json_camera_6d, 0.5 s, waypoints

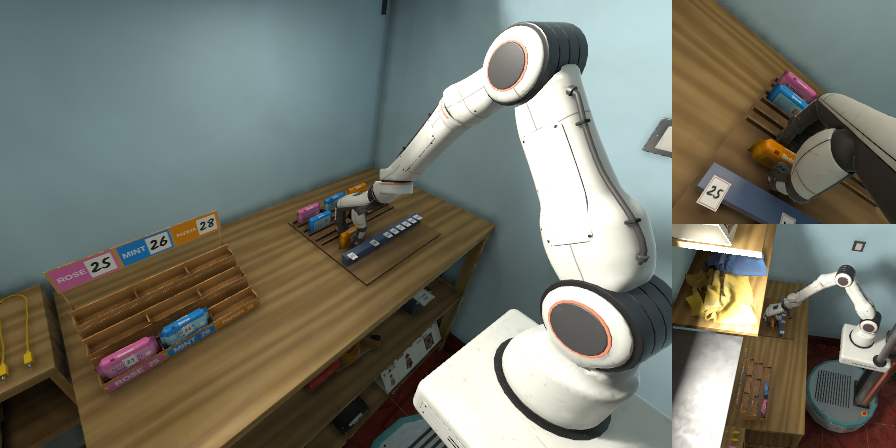R 45 41 1035, -3 81 59, -67 -46 58, 23, tips 21 38 176, 33 82 178, 9 83 178, -14 57 94, -30 55 85. Base. Camera 1493, 4 -81 -59
{"arm": {"position": [0.045, 0.041, 1.035], "rotation": [-0.741, 0.380, -0.554, -0.671, -0.456, 0.585], "gripper": 0.023, "thumb": [0.021, 0.038, 0.176], "index": [0.033, 0.082, 0.178], "middle": [0.009, 0.083, 0.178], "ring": [-0.014, 0.057, 0.094], "little": [-0.030, 0.055, 0.085]}, "base": [0.000, 0.000, 0.000]}

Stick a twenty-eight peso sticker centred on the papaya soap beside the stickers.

{"arm": {"position": [0.045, 0.040, 1.035], "rotation": [-0.740, 0.380, -0.555, -0.672, -0.456, 0.584], "gripper": 0.016, "thumb": [0.021, 0.040, 0.176], "index": [0.033, 0.077, 0.178], "middle": [0.009, 0.077, 0.177], "ring": [-0.014, 0.057, 0.094], "little": [-0.030, 0.056, 0.084]}, "base": [0.000, 0.000, 0.000]}
